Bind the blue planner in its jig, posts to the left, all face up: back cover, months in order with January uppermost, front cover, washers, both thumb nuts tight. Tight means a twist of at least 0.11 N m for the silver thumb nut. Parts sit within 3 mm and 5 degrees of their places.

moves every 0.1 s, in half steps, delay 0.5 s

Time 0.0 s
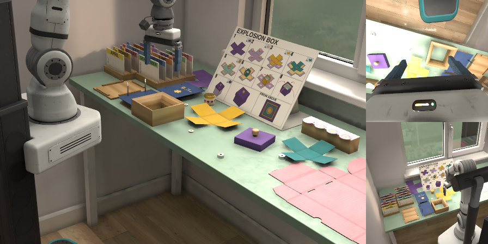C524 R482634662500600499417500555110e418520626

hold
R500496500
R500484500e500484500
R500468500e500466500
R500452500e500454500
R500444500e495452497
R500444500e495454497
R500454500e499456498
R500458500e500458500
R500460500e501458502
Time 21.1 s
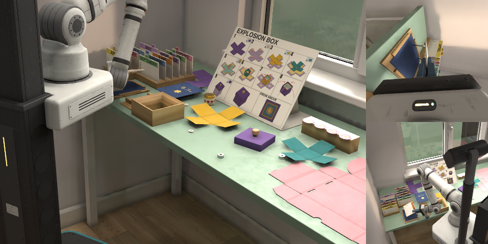C524 R432666739481526595484404523003e460565713

R495512509
R498512501
hold
hold
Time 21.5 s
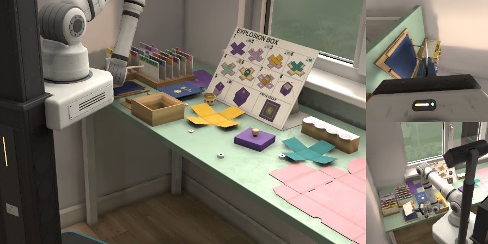C524 R430662741482526595483404523003e456561714

R500500500
hold
R501506502
R503510500
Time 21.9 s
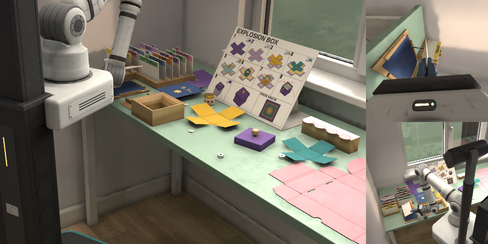C524 R429664742482525595482404522003e455563715

R503514500
R502516499
R500522500
R499532498
R500542500493502498500
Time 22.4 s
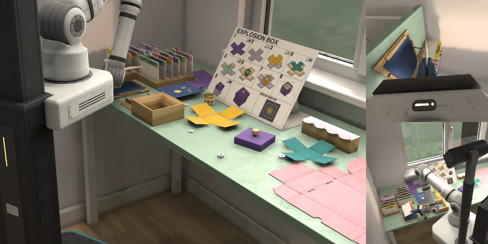C524 R430665743482525595482404522003e455564715

R500538500
R500534500
R500528500
R499516498
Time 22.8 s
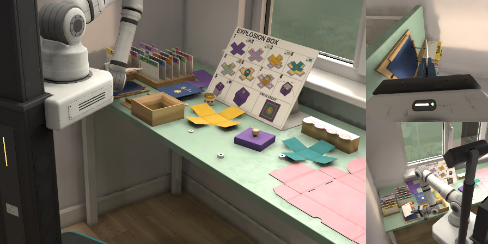C524 R430669742482524595482404521003e456569716

hold
hold
R500500500
R500500500500500500517
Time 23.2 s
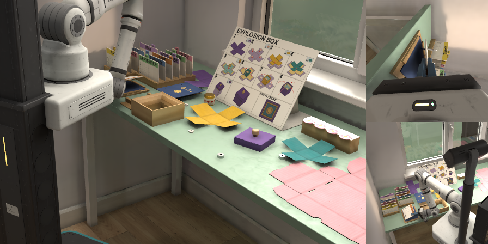C524 R430676743483525595482404522003e456577718

hold
hold
hold
hold
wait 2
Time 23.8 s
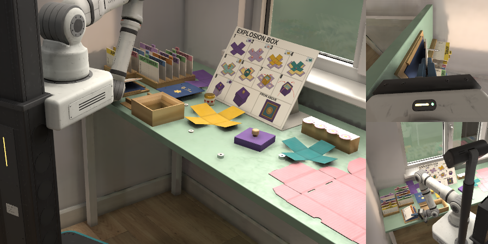C524 R429677743483525595482404522003e456577718

hold
R489500496500494500500
R477500491500488500500
R459498482500478500500
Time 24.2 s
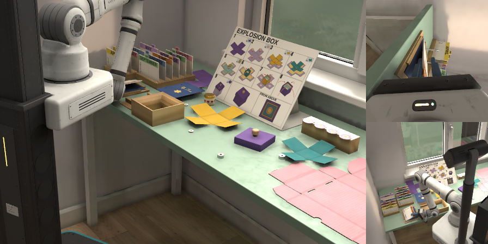C524 R429677743483525595482404522020e456577718

R443496475500470500500
R437480471500466500500
R446458475500468500500
R480436491498474491500
R513426510500478482500
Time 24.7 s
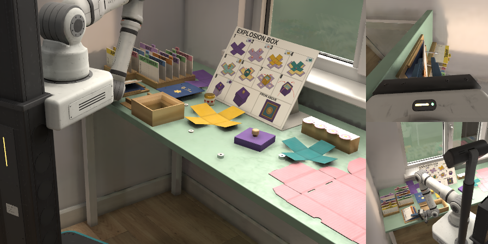C524 R425677741475525594480404521020e457578718

R538436523500476474500
R549454527499474470500
R553464529499474467500
R554466528500474469500
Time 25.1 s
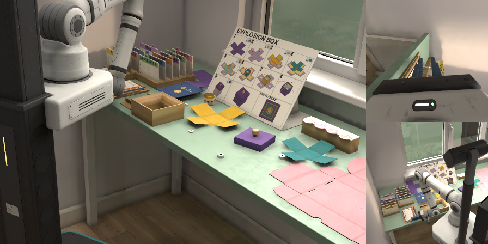C524 R415670736456527586474405516020e457569716

R554468528500476469500
R556468529500476469500
R554470531499474467500
R555472532499474467500
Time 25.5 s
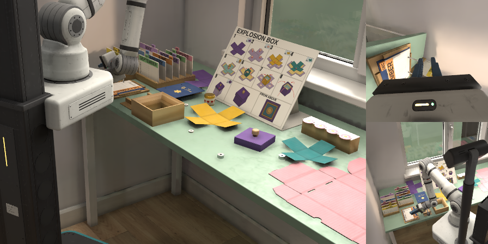C524 R424659741449537578453412510020e460546704

R558474532500474469500
R560474531499476470500
R564478533499476467500
R563480536499474467500
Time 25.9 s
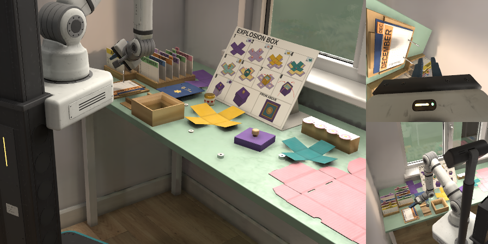C524 R435653747445549568433426499020e458533696

R566484536500474469500
R568486538500474469500
R570490538500476469500
R573492541499476467500
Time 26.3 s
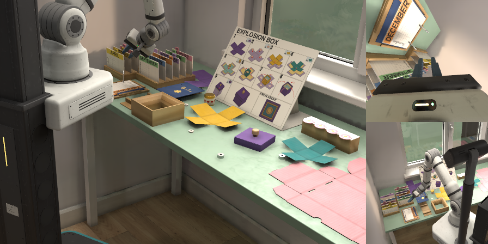C524 R447648754446562558419443486020e457527691

R577496543499476467500
R578496544500474469500
R580498543500474469500
R580500543500476469500
